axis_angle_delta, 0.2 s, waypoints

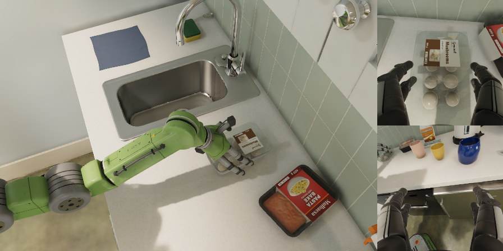R 577 -74 90, 47 69 -55, 72 -66 -21, 126, tips 18 -74 147, 18 74 147, -18 74 147, -18 -74 147. L 553 685 52, 42 46 -78, 74 -67 0, 114, tips 18 68 147, 18 -62 147, -18 -59 147, -18 76 145. Camera 670 166 936, -25 51 -82, 92 40 -4

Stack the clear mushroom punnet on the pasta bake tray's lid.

right position: 0.0 0.0 0.0
left position: 0.0 0.0 0.2; gripper: 9.8; thumb: 0.0 -1.3 0.2; index: 0.0 1.9 0.2; middle: 0.0 1.6 0.2; ring: 0.0 -1.2 0.4
